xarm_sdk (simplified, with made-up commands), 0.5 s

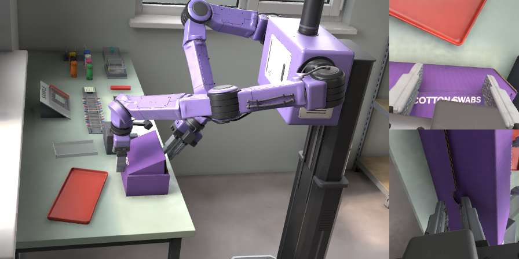R 456 -6 87, 58 4 -81, 81 5 58, 21. L 620 11 74, 1 -21 -98, 5 -98 21, 84. Base. Camera 755 1571 1011, -21 -86 -46, -98 18 11
right.set_servo_cartesian([455.9, -5.7, 86.9, 144.3, -0.3, 93.6])
right.set_gripper_position(193)
left.set_servo_cartesian([620.2, 11.1, 74.4, 168.0, -0.1, 3.2])
left.set_gripper_position(762)
base.move(0.0, 0.0, 0.0)

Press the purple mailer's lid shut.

right.set_servo_cartesian([438.0, -64.3, 93.9, 128.0, -1.3, 97.5])
right.set_gripper_position(222)
left.set_servo_cartesian([554.1, 10.1, 141.2, 176.4, -0.1, 3.2])
left.set_gripper_position(633)
